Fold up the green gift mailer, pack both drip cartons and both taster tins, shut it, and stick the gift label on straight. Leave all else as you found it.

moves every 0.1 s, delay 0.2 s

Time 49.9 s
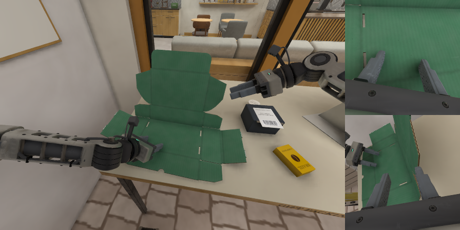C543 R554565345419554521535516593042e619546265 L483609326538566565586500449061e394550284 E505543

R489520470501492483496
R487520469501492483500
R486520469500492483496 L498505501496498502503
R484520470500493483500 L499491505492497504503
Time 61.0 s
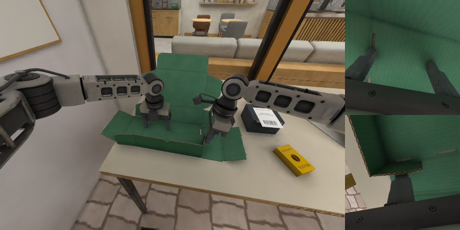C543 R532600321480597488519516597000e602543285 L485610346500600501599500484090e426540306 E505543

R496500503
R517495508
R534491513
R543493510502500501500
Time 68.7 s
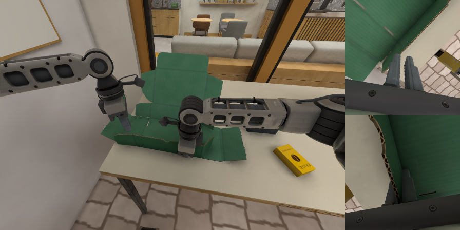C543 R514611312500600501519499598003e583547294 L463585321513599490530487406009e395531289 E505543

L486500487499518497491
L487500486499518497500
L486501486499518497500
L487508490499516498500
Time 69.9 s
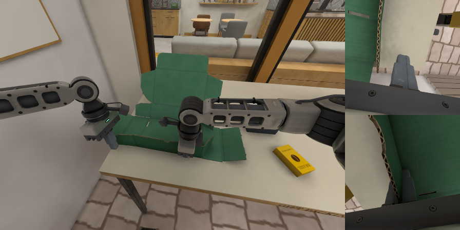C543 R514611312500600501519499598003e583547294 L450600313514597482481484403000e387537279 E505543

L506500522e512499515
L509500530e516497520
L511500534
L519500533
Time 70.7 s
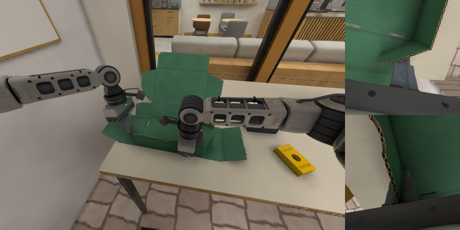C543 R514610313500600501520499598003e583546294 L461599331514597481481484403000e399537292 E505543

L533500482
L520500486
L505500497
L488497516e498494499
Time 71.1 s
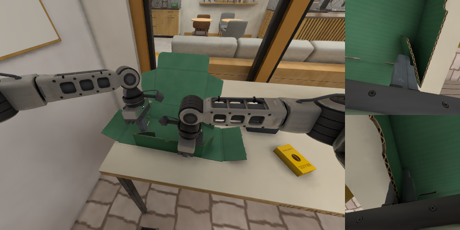C543 R514610313500600501520499598003e583546294 L476599327514597482481484403000e408538298 E505543

L475493530
L464493530
L459495522500500499500
L463498519503500496500
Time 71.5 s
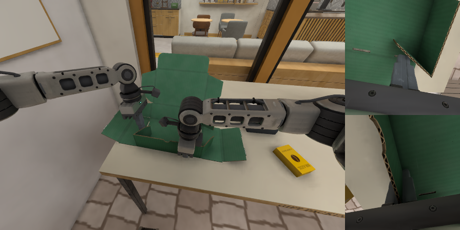C543 R514611313500600501520499598003e583547294 L470598335514597482481485403000e408538298 E505543

L472499520506500493500
L482500523509500490500
L488500526511500488500
L491501527512501487500
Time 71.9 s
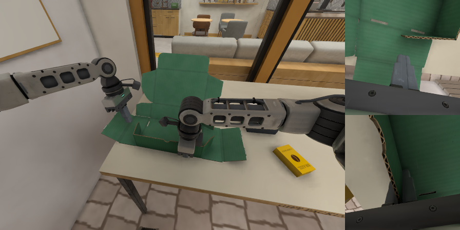C543 R514611313500600501520499598003e583547294 L455597344522597487480492402000e401538294 E505543

L491500527512501487500
L491500527512500487500
L491500528511500487500e496507495
L495502532509500490500e506507504
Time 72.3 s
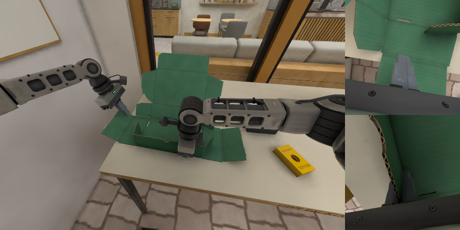C543 R514611313500600501520499598003e583547294 L451597355540592504480513403000e397541289 E505543

L499504537507500493500e518507515
L505506541504500496500e532506524
L508508541
L519508528
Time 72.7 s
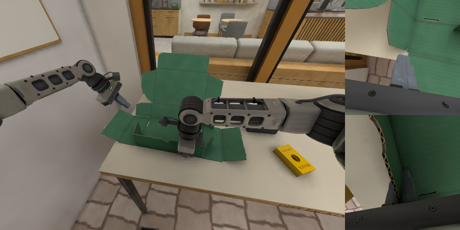C543 R514611313500600501520499598003e583547294 L449597369552584514482527405000e400544291 E505543

L531507511
L526504493
L511500478500500500500
L496499468
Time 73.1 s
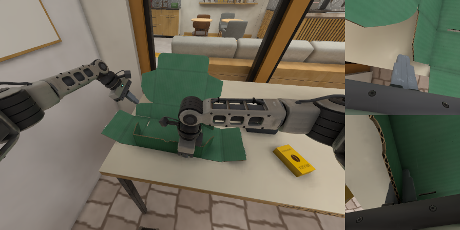C543 R514611312500600501520499598003e583547294 L459600378552584515482528406000e414546300 E505543

L493503461e461496474
R500505499 L499503461
L511501463
L521500468
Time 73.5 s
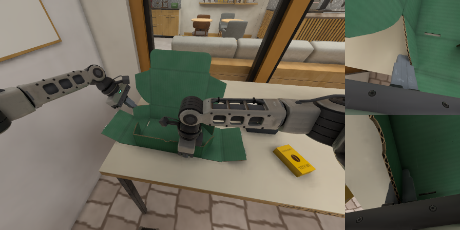C543 R514611313500600501520499598003e583546294 L458600365552584515482528406000e402545293 E505543

L525501473
L527501481
L531501488
L534500497
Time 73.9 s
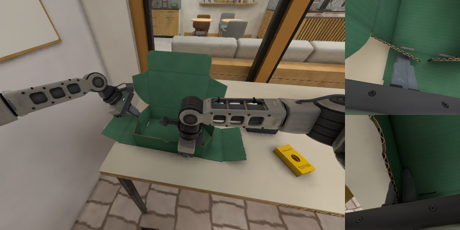C543 R514611313500600501520499598003e583547294 L467600352552584515482528406000e395544287 E505543

L533500505e520500517
L523500507e517499514
L510500504
hold
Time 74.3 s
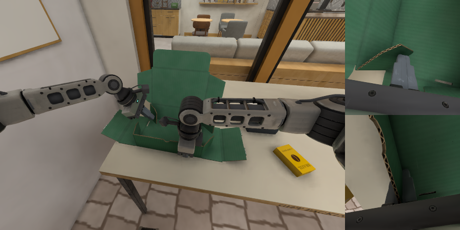C543 R514611312500600501520499598003e583547294 L481600351552584515482528406000e401545292 E505543

hold
hold
L496500499
L478498494
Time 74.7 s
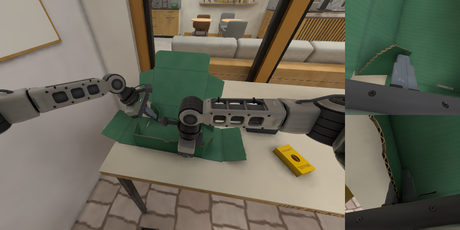C543 R514611313500600501520499598003e583547294 L482600352552584515482528406000e402545293 E505543

L458495488
L447491488
L450488492499499500510
L469486497496494501508
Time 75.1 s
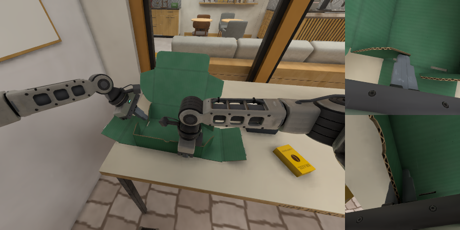C543 R514611313500600501520499598003e583547294 L470598348552584515482528406000e396544288 E505543

L488485501493487502500e497488499
L498484503491484502505
L498484503491484502511
L499484503491484502500
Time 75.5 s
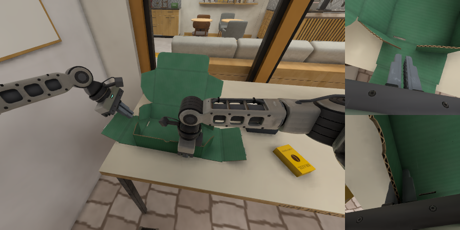C543 R514611313500600501520499598003e583547294 L458592347549586516494521402006e389540281 E505543

L499485503491484503505
L500488503491484503500
L501490504491483502504
L502494505491483502500
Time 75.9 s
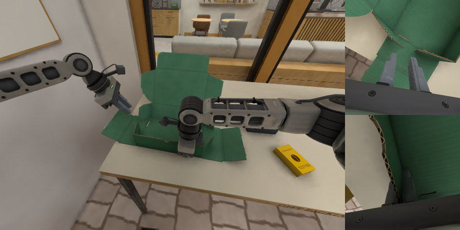C543 R514611313500600501520499598003e583547294 L458585348542589515517508402022e390537283 E505543

L503498506491484502504
L504500506491484502500
L504499506491484502504
L504499506491484502500e511492511
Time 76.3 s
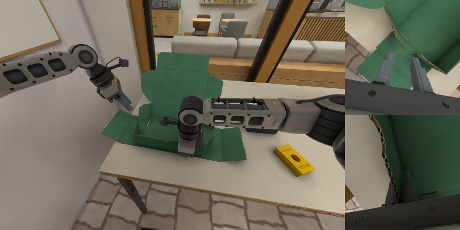C543 R514611313500600501520499598003e583547294 L459583350536592512541496409030e393535286 E505543

L504499506491484502504
L504499507492484502500
L504499506492484502504
L504499506491484502500
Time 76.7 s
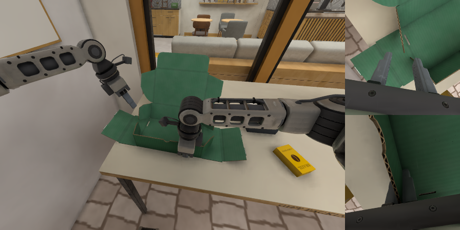C543 R514611313500600501520499598003e583547294 L460582353531595508562486423038e398532291 E505543

L504499506491484502504
L504499506491483502500
L504499505492485502500
L502499503495491502500
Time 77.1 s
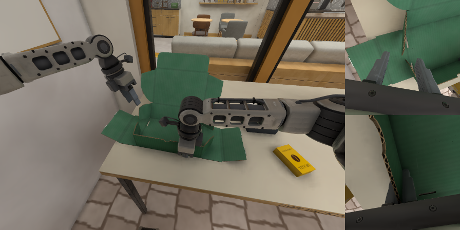C543 R514611312500600501520499598003e583547294 L462582355527596503579479442046e403531295 E505543

hold
L500500501
hold
L501503500501500499500
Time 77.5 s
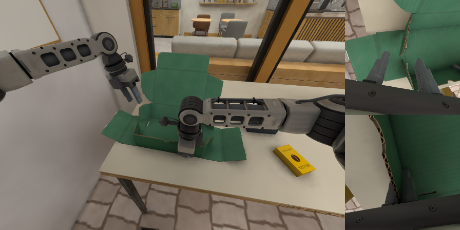C543 R514611313500600501520499598003e583547294 L463581356525597500586478453046e407530298 E505543

L504513498505500499500
L506523496508499499492
L508528498506499500500
L507528501503500500484e501510500
L508528502e505507503
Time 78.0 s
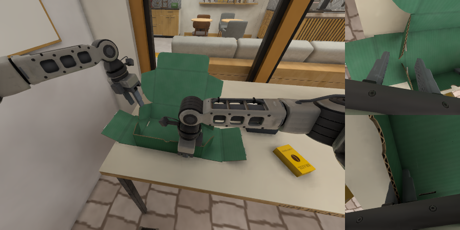C543 R514611313500600501520499598003e583547294 L464586355526596506586480452046e404533296 E505543

L507526502e506510503
L504516502e504507502
L501506501
hold
